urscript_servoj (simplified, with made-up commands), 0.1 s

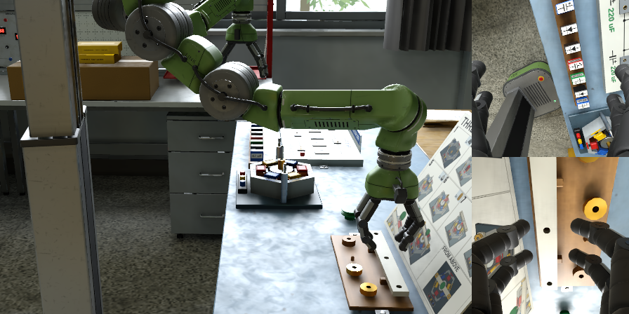R joints 24 12 28 53 142 114 -50, 516 -395 71, 0 0 -100, -98 22 0, 41, tips 19 -28 147, 18 29 147, -18 28 147, -18 -28 147. L joints 38 -21 79 57 115 154 -132, 390 442 241, 0 0 -100, 88 -48 0, 126, tips 18 74 147, 18 -74 147, -18 -74 147, -18 74 147. Torso joints 806. Base. Camera 66 -1301 574, 16 93 -33, 98 -17 0
right: servoj([0.4254, 0.2055, 0.4936, 0.9278, 2.4829, 1.9906, -0.8652])
right: rq_move(173)
right: set_thumb([0.019, -0.028, 0.147])
right: set_index([0.018, 0.029, 0.147])
right: set_middle([-0.018, 0.028, 0.147])
right: set_ring([-0.018, -0.028, 0.147])
left: servoj([0.6693, -0.3696, 1.3828, 0.9945, 2.0078, 2.6821, -2.3014])
left: rq_move(0)
left: set_thumb([0.018, 0.074, 0.147])
left: set_index([0.018, -0.074, 0.147])
left: set_middle([-0.018, -0.074, 0.147])
left: set_ring([-0.018, 0.074, 0.147])
set_torso([0.806])
set_base([0.000, 0.000, 0.0000])

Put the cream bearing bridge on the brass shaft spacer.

right: servoj([0.4200, 0.2520, 0.4252, 0.8863, 2.5305, 1.8996, -0.8130])
right: rq_move(184)
right: set_thumb([0.019, -0.027, 0.147])
right: set_index([0.018, 0.027, 0.147])
right: set_middle([-0.018, 0.027, 0.147])
right: set_ring([-0.018, -0.027, 0.147])
set_base([0.000, 0.000, -0.0002])
